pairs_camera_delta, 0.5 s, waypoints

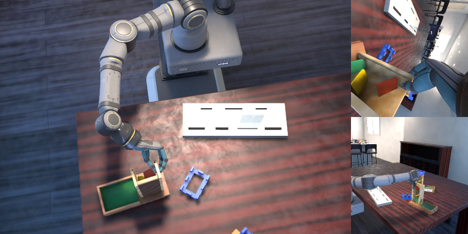R -54 162 1249, 25 94 23, 94 -29 19, 2, tips 12 30 104, 17 45 105, 4 44 105. Base. Camera 1398, -3 -39 -92

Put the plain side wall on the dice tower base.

position x=-1 y=+6 z=+14 rotation rx=+0.0 ry=+0.6 rz=+0.1 grip=-2 thumb thumb_x=+6 thumb_y=+40 thumb_z=-26 index index_x=-2 index_y=-25 index_z=-15 middle middle_x=+1 middle_y=-14 middle_z=-8 | base forward=+0 left=+0 turn_left=+0.0
